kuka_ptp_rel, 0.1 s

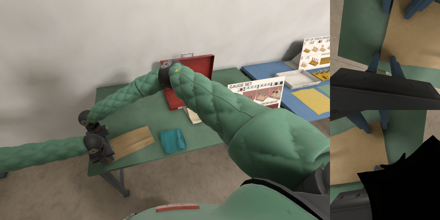R joints 78 -4 -117 77 -81 71 67, 611 244 18, -28 -12 -95, -23 97 -6, 31. L joints 64 55 -107 124 54 -65 91, 506 219 15, 1 -6 -100, 22 -97 6, 31. Torso joints 889. Base. Head -14 49. Camera 141 -12 795, 63 -17 -76, -25 -97 1

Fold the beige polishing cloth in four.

R: PTP_REL {A1 -0.06, A2 0.01, A3 -0.05, A4 -0.03, A5 -0.05, A6 -0.06, A7 -0.02}
L: PTP_REL {A1 -0.05, A2 -0.01, A3 -0.01, A4 -0.03, A5 -0.05, A6 0.03, A7 0.00}
